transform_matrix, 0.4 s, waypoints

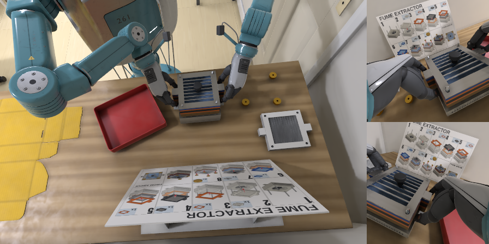R 449 -42 81, 24 36 -90, 85 -52 3, 38, tips 15 7 124, 15 76 125, 6 44 74. L 526 92 81, -20 -39 -90, -87 50 -2, 32, tips 15 -14 124, 15 -78 125, 6 -44 75. Base. Camera 782 -166 705, -35 14 -92, 55 83 -9
right matrix: 0.458 0.855 0.245 0.449 0.777 -0.518 0.357 -0.042 0.432 0.027 -0.902 0.081; gripper: 0.038; thumb: 0.015 0.007 0.124; index: 0.015 0.076 0.125; middle: 0.006 0.044 0.074
left matrix: -0.455 -0.869 -0.196 0.526 -0.776 0.495 -0.390 0.092 0.436 -0.025 -0.900 0.081; gripper: 0.032; thumb: 0.015 -0.014 0.124; index: 0.015 -0.078 0.125; middle: 0.006 -0.044 0.075
base: 0.000 0.000 0.000

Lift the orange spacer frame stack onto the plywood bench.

right matrix: 0.458 0.855 0.244 0.449 0.777 -0.518 0.357 -0.042 0.432 0.026 -0.901 0.079; gripper: 0.025; thumb: 0.015 0.018 0.124; index: 0.016 0.067 0.124; middle: 0.006 0.044 0.072
left matrix: -0.454 -0.869 -0.197 0.526 -0.777 0.494 -0.389 0.092 0.436 -0.024 -0.900 0.079; gripper: 0.023; thumb: 0.015 -0.020 0.124; index: 0.015 -0.071 0.125; middle: 0.006 -0.044 0.074
